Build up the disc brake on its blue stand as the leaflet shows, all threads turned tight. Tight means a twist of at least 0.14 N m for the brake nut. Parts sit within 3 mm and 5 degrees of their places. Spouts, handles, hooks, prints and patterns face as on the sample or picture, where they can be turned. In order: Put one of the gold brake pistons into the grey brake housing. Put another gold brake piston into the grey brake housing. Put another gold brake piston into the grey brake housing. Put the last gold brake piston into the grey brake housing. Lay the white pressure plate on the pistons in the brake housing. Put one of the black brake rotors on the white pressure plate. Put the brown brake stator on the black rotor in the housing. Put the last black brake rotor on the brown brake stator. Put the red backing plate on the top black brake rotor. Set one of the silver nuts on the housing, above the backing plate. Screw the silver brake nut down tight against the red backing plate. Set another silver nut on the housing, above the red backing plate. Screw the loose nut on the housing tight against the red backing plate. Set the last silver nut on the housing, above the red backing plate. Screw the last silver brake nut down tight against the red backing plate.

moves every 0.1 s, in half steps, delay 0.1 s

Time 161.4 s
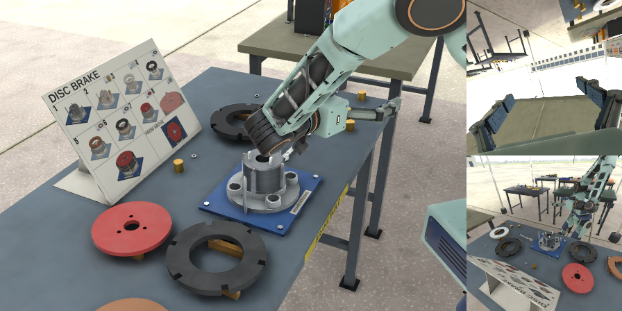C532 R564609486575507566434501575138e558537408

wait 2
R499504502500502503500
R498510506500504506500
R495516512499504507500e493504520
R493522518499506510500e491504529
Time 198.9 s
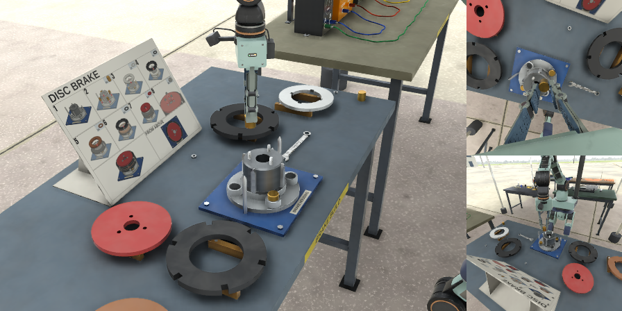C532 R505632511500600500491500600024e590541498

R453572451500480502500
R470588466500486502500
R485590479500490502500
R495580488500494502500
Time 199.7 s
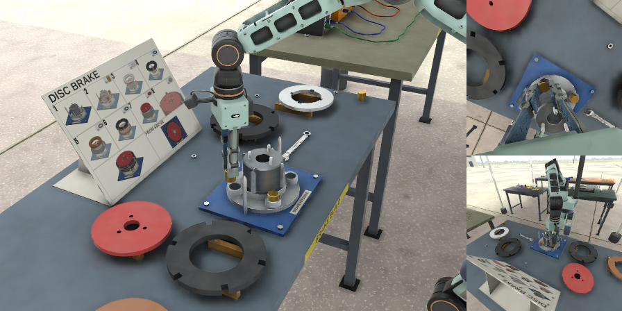C532 R495659498500600501472499596024e577555495

R500498500
hold
R502502502
R506508506
R513516509498500498500
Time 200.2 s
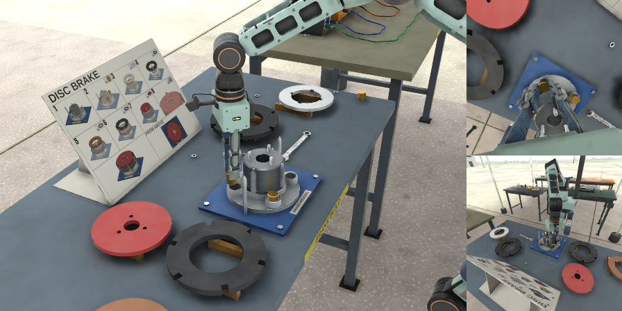C532 R495660498499600501472499596024e577555496

R510520507e501512516
R504520502
R500518500
R500518500
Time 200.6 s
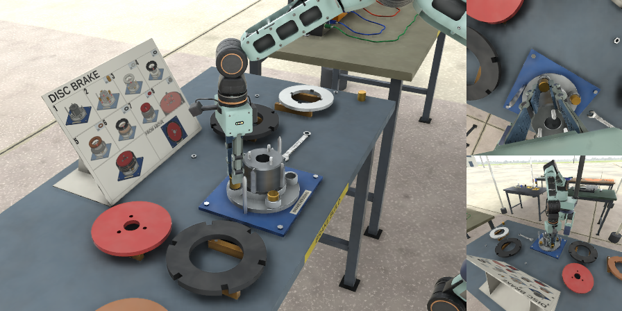C532 R497665499500600500472500596024e577558498

R500518500
R502520500
R502524500
R502528500
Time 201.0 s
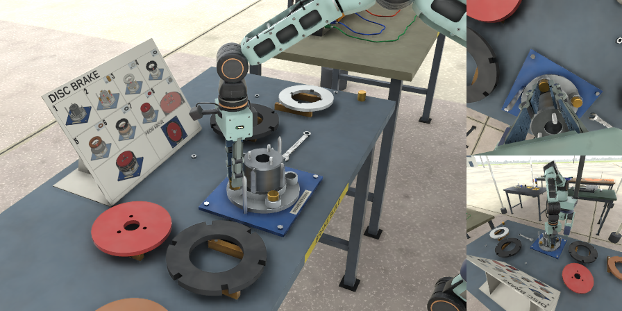C532 R497667499500600500472500596024e576558498

R502530500
R502528500
R502524500
hold
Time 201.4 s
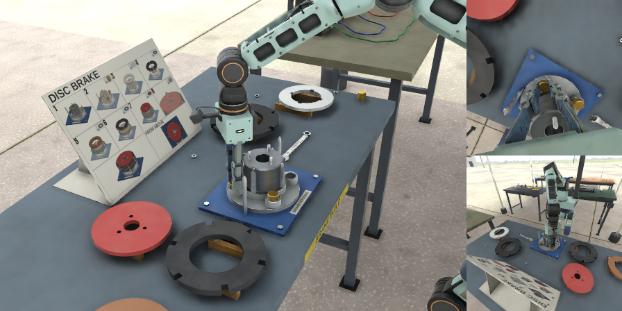C532 R497669499500600500473500596024e575560498

hold
R502514500
R502504500500498498512
R502502500
hold
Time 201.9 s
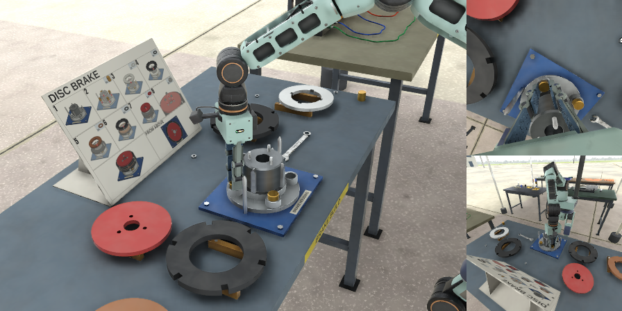C532 R497669499500600500472500596027e576559498

hold
hold
hold
R500482500
R500460500
